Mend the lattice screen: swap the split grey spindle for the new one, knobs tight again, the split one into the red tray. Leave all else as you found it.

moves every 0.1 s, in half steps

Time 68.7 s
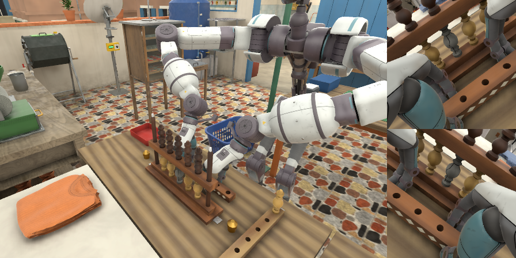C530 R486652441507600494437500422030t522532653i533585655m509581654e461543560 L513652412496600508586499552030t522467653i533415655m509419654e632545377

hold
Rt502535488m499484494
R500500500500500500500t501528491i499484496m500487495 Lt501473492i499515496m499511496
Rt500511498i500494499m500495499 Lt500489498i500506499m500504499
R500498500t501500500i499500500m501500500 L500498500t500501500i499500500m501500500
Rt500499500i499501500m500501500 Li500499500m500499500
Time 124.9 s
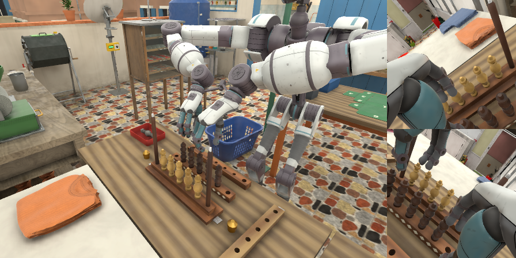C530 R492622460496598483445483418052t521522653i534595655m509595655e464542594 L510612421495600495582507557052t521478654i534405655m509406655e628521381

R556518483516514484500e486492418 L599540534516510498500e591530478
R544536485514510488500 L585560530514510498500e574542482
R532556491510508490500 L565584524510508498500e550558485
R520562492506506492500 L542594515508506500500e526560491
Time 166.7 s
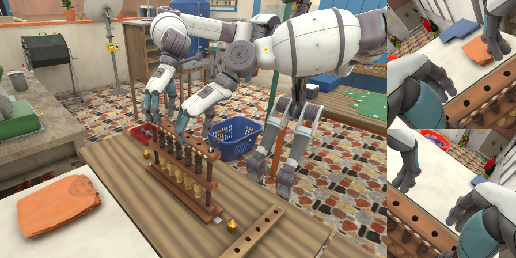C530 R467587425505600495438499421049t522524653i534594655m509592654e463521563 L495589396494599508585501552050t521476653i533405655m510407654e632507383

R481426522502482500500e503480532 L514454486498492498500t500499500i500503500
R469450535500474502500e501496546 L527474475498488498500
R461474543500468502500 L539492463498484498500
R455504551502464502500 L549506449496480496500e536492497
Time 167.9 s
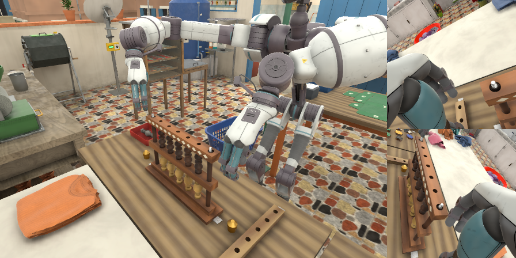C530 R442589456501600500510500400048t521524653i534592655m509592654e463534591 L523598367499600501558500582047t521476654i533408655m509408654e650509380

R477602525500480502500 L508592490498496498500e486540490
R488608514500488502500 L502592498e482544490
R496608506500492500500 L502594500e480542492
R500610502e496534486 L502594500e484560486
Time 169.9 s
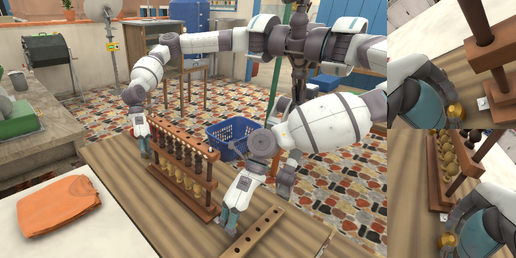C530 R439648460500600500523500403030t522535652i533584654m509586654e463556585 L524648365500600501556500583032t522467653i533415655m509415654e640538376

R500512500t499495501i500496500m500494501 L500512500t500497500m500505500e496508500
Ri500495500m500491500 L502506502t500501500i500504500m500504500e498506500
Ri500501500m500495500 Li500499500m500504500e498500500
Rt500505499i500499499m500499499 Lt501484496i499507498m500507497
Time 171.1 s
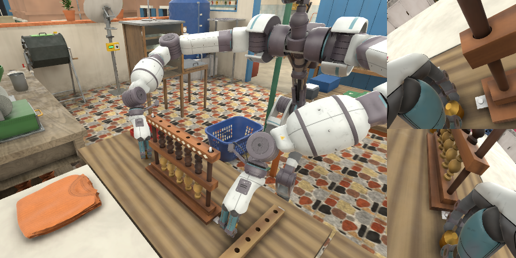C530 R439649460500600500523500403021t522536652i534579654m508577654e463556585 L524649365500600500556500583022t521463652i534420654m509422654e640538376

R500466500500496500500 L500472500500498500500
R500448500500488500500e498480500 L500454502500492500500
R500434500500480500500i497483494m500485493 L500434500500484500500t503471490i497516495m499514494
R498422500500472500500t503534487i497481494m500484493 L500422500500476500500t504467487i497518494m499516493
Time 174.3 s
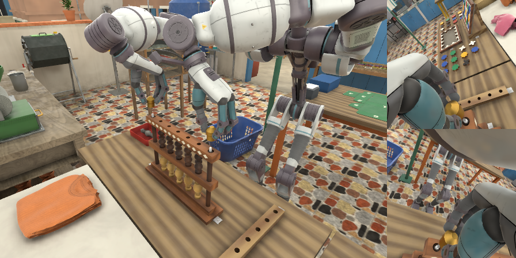C530 R455576437500600500591500542021t521536653i534578654m508577654e470527523 L506576382500600500421500561021t521463653i534420654m509422654e595500402

L498498500
hold
hold
Rt503530490m500486494 L500496502
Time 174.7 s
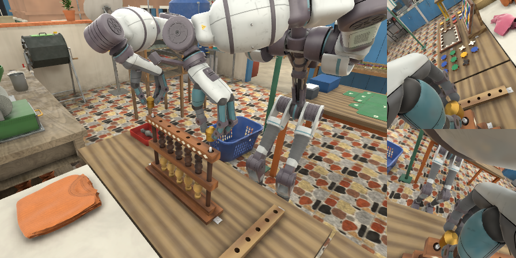C530 R455576437500600500591500542021t521536653i534578654m508577654e470527523 L505576382500600500421500561021t521463653i534420654m509422654e595500402

hold
hold
hold
R502512502i498484495 L502514504
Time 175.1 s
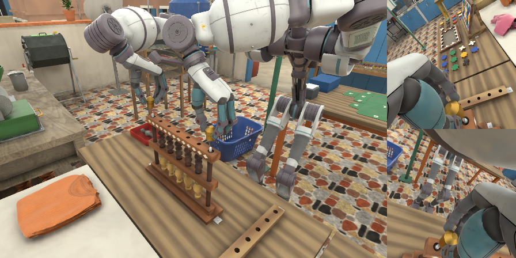C530 R455576437500600500591500542022t521536653i534578654m509577654e470527523 L505576382500600500421500561021t521463653i534420654m509422654e595500402

R506526504 L504528506
R504530504 L504532504i497517494
R502524500t503529490m499487494 L500526502
R500518500t503528491i497485495 L500520500
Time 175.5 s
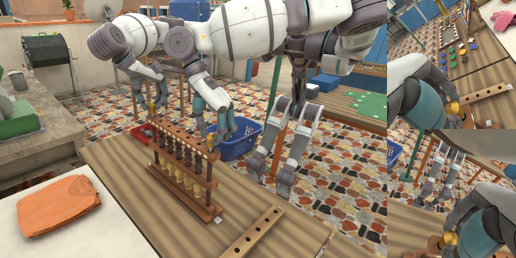C530 R455582438500600500591500542021t521536653i535578654m509577654e469530525 L506583383500600500421500561021t521463653i534421654m509422654e594503401

R502516500t503527491i497486495 L502516500
R500512500 L502512500
R500510500 L500510500
R500506500 L500506500t504470489
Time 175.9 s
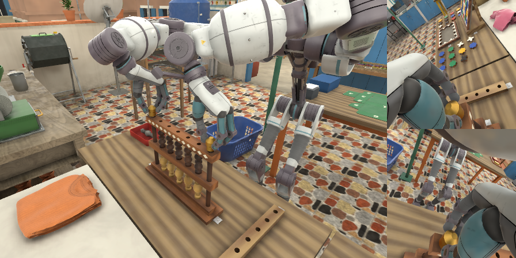C530 R455585438500600500591500542022t521536653i534578654m509577654e469531525 L506585383500600500421500561021t521463653i534421654m509422654e594505401

hold
Rt503529491i497485495
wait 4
Rt503527491i497486495m499488495 L500500500
hold
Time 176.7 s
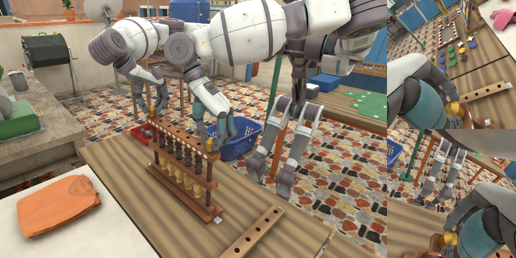C530 R455585438500600500591500542022t521536653i534578654m509577654e469532525 L506585383500600500421500561021t522463653i534421654m509422654e594505401

hold
hold
R500500500500544500500t503528490i498485495m500487495e487496538 L502500498500542500500
R500502500500586500500 L502500498500586500500e563468475
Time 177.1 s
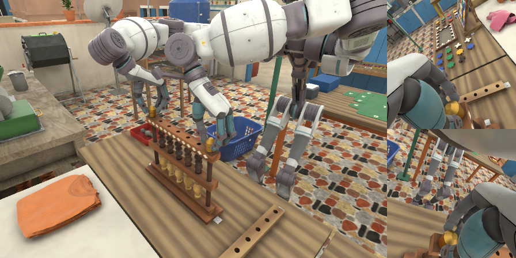C530 R455585438500600501595500531022t522536653i534579654m508577654e468531527 L506586383500600500428500570021t521463653i534421654m508423653e596504400

R500502502498604500500 L502502500500604500500
R500504502498606500500e469500621 L502502500500606500500t504468488i497518494e593476462
R500504502498606500500 L502504500502606500500e601482462
R500504502498606500500t504529490i497485495 L502504500502604502500
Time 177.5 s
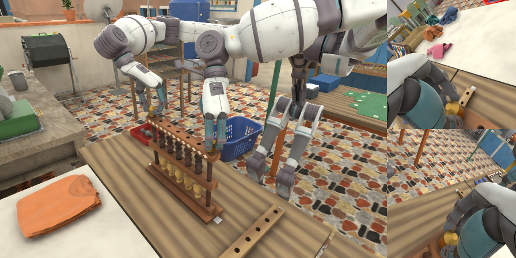C530 R455585438499600501590501456022t521535653i534578654m509577654e463530549 L506586383501600500497500600021t522463653i534421654m508423653e614499392

R502504502496600498500e491484616 L502504500502600502500e603510460
R502504502496594500500 L502504500502596502500
R502506502496586500500 L502504500502586502500e585524470
R504506502496576500500 L502504500502576502500e566518480
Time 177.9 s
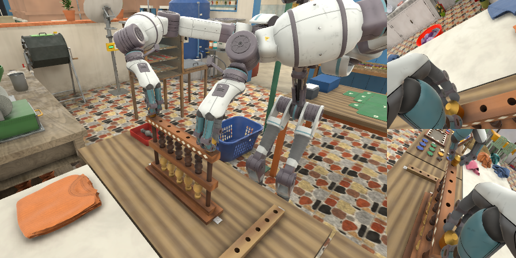C530 R455585438500600501540501409022t521535653i534577654m509577654e462525569 L506586382501600500561500579021t522463653i534421654m508423653e634502385

R504504504498570500500 L502504500502570500500e554514485
R504504502498566500500 L502504500502566500500
R504506502498564500500e512454518 L502506500502564502500e536530485
R504506502500562500500 L502506500502562502500
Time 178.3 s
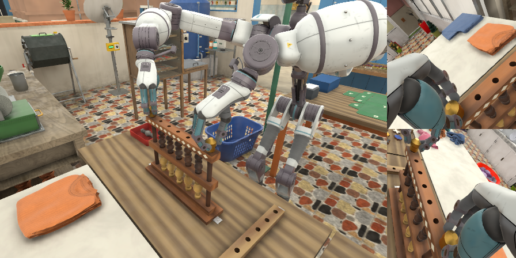C530 R455585438500600499492499400021t520535653i534578654m509577654e464516576 L506586382500600499592500540021t522463653i534421654m508423653e643506382

R506506502500560500500e506476498 L502506500502562500500
R506506500500560500500e498508496 L502506500502562500500e508542486
R506506500500560500500e492528486 L502506502502562500500
R504506500502560500500 L502506502502560498500
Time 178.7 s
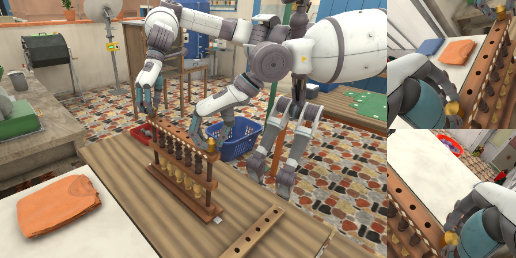C530 R455585438500600499449499414021t520536653i534578654m509578654e464516575 L506586382500600499600500496021t522463652i534421654m508422653e645515379

R504506500502564500500 L502506500502564498500t503469489
R506506500502570500500 L502506500502572500500e468562493
R504506500502576500500 L502506500500576500500
R504506500502584500500 L502506500500582498500
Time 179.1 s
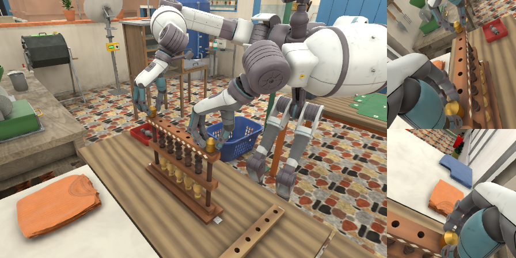C530 R455585438500600499414500449021t520536653i534578654m509577654e465513566 L506586382499600499585501448021t522463653i534421654m508422653e638527377

R504506498502592500500e512484404 L502506500500590496500e410542514
R502506498504598500500 L500506500500598496500
R502506498504602502500e523488386 L500506500500604498500e375522535
R502506498504604502500 L500506500500606496500
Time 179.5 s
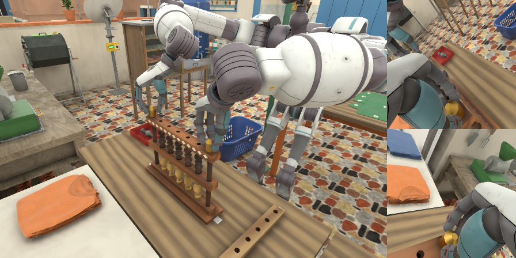C530 R455585438500600499402500518021t521536653i534578654m509577654e467510546 L506586382498600500531501405021t521463653i534421654m508422654e617535382

R500506498504604500500t505526491i497486495m500489495e532488393 L500506502498604496500t503473491i497516494m500512495e373498555
R500506498504584500500t502512497i499494498m500495498e532480415 L500506502498582496500t502488497i498507498m500506498
R500506498502554500500t500501500i500501500m500500501e525478445 L500506500498552496500t501500500i500499500m500500501
R500506496502526500500t500499500m500501500 L502504500498526496500t500500499m500499500
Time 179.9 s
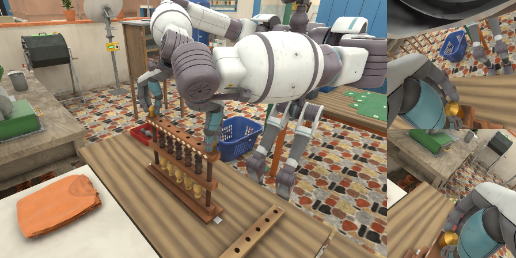C530 R456585438500600499429500570023t520535653i534579654m509578654e473507529 L505586382499600501473500404023t521465653i534420654m508422654e597534392

R500504498i500501500 L502506500498510498500t500500499i500499500m500499500
Rt501500500m500500499 Li500499500m500499499
Rt501499500i500501500m500501500 L500502498t501500500i500498500m500498500
Rt501495500i500506500m500507500 Lt500505500i500494500m500494500
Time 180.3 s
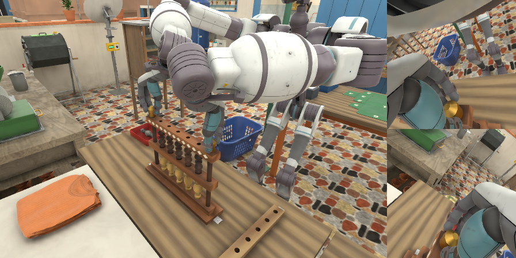C530 R456586438500600500431500573027t521533653i534580654m509580654e473506528 L506586382500600500468500405027t521466652i534419654m508420654e596534392

Rt501492500i499510500m500510500 Lt500508500i500493500m501490500
R500502500500490500500t500495500i499507500m500509500 L500500500500490500500t500506501m501492501
R500500500500454500500m500503500e493484536 L500500500500452500500m501497501
R500498502500416500500t500501500 L502500500500416500500t500500501
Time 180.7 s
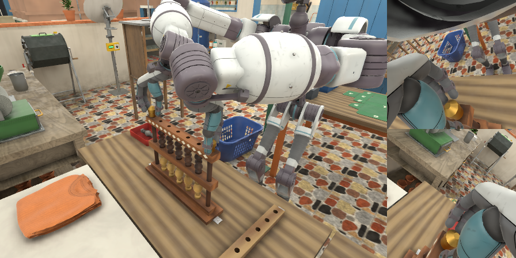C530 R455586437500600500422500562042t521527653i533589654m509590654e473505531 L505587382500600499483499402042t521473653i534412654m509411655e600535390

R504496502500398500500i500499500e478488594 L506498500500398500500i499500500m500501500e617500447
R504496504498394500500 L506494502502394502500
R502498504498394498500e475508613 L502494504502394504500e631482459
R500500504498398498500 L500498502502398504500
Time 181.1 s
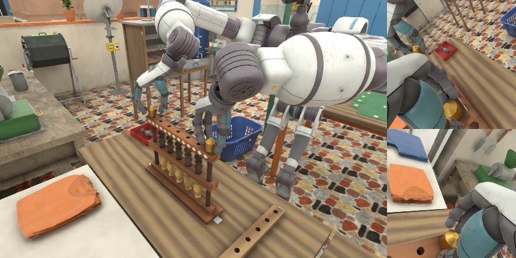C530 R456585438500600501400500490040t521528653i533588654m509589654e468505551 L506586382502600499556498417041t521473654i533412654m509411655e625533380

R500500502498406498500e482524602 L500498502500406504500e600460482
R500502502496414498500 L500502502500414504500
R498500500496422498500e494514572 L500498502500422506500e562442497
R498502502498430498500 L502502502502430504500
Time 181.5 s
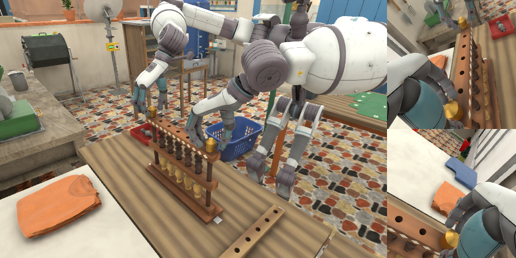C530 R456585438499600501422500437040t521528653i533588654m509589654e466509569 L506586382502600499592498461041t521473654i533412654m509411655e641523378

R500498500498434498500e497516544 L502498500500436504500e526432511
R498500498496436498500 L500500500500438502500
R496500500496438498500 L498498500498438502500
R496500500498440498500 L498500502498438500500
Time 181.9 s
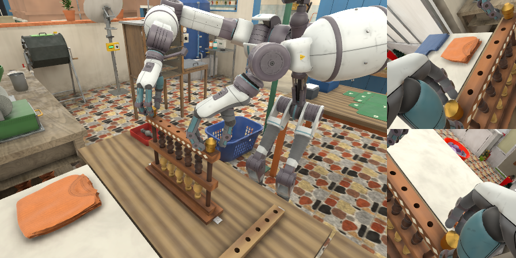C530 R456585438499600500466500406040t521528653i533588654m509589654e465513576 L506586382500600500599500514041t521473654i533412654m509411655e644509381

R498500498498440498500e488552506 L498500502498438500500e488480508
R500500498500436498500e486568496 L500500500498438500500e488524494
R500502498500434498500 L500504498500434500500e482548488
R498502498500432498500 L500502498498432500500e466540493
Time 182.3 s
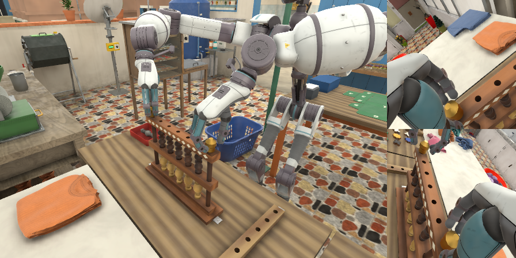C530 R456585438499600500512500401040t521528653i533588654m509589654e462525575 L506586382500600501582499558041t521473654i533412654m509411655e641510381

R498500498500428498500 L498500500498428500500
R500502500500422498500 L498500502498422498500
R498500500500414498500 L498498502498414498500e417480524
R498502500502406498500e502522400 L498500502498406498500
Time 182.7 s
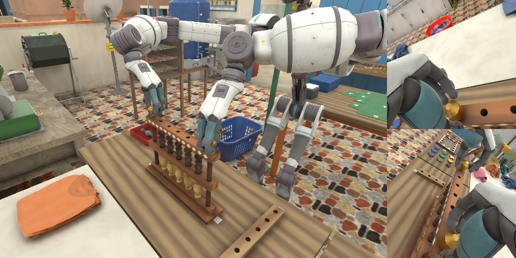C530 R455585438499600499564500424040t521528653i533588654m509589654e461532564 L506586382499600501537499593041t521473654i533412654m509411655e629511383

R500502498502398498500 L498500500498398498500e393480540
R502500496502396500500 L500502500498396496500e391484546
R502498496504394500500e525492375 L500498500498396496500e393494546
R502502498504394500500e531486379 L500500502500394496500e397488554
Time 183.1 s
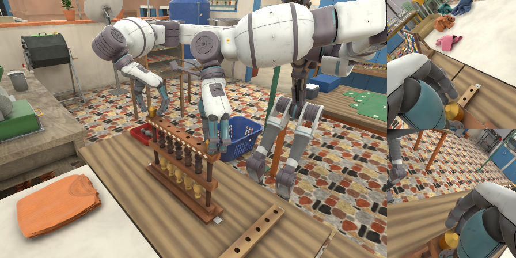C530 R455586438500600498599500489040t521528653i533588654m509589654e464534540 L506586382499600500463499593041t521473654i533412654m509411655e608509391

R502496496504404500500t500502500i500499500m500499500 L500498502500404496500t500496500i500501501m500503500e405476560
R502498498504432502500t500505500i500496500m500495500 L500496504498434496500t500493500i500504501m500506500e433484544
R500498500504462502500t500508500i500492500m500492500 L500496504498462498500t500490500i500508500m500509500
R500498502t500510500i500490500m500490500 L500498502500484498500t500495500m500505500
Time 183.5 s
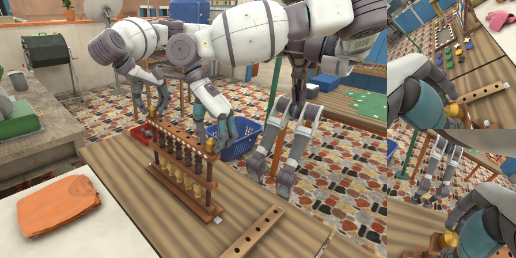C530 R455585438501600499592500540031t521532653i533584654m509584654e468532525 L506586382499600500422500562031t521468654i533416655m509417655e595506400

R502500500502496502500t500505499i500499500m500498500 L500500500t500501500i500506500m500506500
Rt502519494i499494498m500494497 Lt500502499i500505500
Rt504535487i498486495m499487494 L502500500500500500500t501486497i500504499m500505498
Rt505541482i498482493m499483492 Lt503468490i499510496m499511495
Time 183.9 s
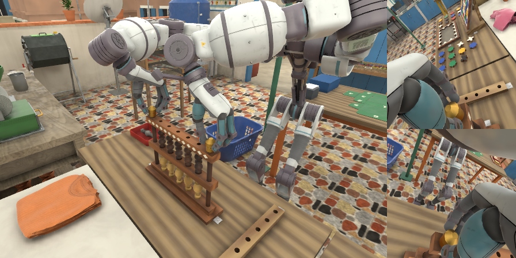C530 R455586438500600500591500542023t521537652i533580654m509579653e469532525 L506586382500600500420500561025t521467653i534422655m509422655e594506400

R504498500500512500500t505539483m499484493 L500500500500512500500t505455482i498517493m499517491
R504498502500552500500t505540483i497479493m499482493 L502500498500552500500t505459484m499517492e534478487
R504498502500588500500 L502498498500588500500t505461484i497517494
R504500502498604500500e470502607 L504498498500602500500t506462486i497516495e585466468
